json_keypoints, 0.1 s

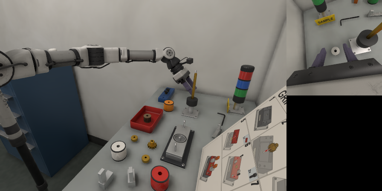R 965 218 83, 53 -41 -74, -61 -80 0, 54. Base. Camera 594 -459 409, 14 89 -44, 99 -17 -2
{"arm": {"points": [900.7, 266.6, 171.6, 987.3, 247.2, 82.8, 942.5, 188.4, 82.7]}, "base": [0.0, 0.0, 0.000]}

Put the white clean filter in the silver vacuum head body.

{"arm": {"points": [904.3, 265.6, 158.2, 989.7, 244.7, 69.3, 947.3, 189.0, 69.2]}}
